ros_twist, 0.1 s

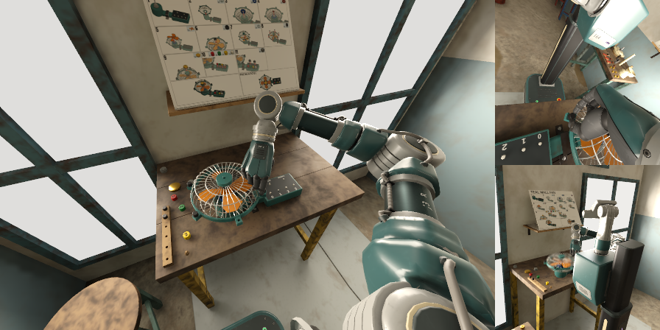R 357 -182 130, 2 -1 -100, -80 61 -2, 6, tips 16 32 124, 17 62 125, 7 45 63, -10 43 56, -22 42 51. Base. Head -21 43. Camera 70 -33 499, 71 -26 -66, -36 -93 -2

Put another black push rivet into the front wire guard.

twist: {linear: {x: 0.000, y: 0.000, z: 0.000}, angular: {x: 0.00, y: 0.00, z: 0.00}}
gripper: {position: 0.008}
thumb: {thumb_x: 0.000, thumb_y: 0.000, thumb_z: 0.000}
index: {index_x: 0.000, index_y: 0.010, index_z: -0.005}
middle: {middle_x: 0.000, middle_y: -0.010, middle_z: 0.041}
ring: {ring_x: 0.001, ring_y: -0.012, ring_z: 0.021}
little: {little_x: 0.000, little_y: 0.000, little_z: 0.000}
cmd_vel: {linear: {x: 0.000, y: 0.000}, angular: {z: 0.00}}
head: {pan: 0.00, tilt: 0.00}
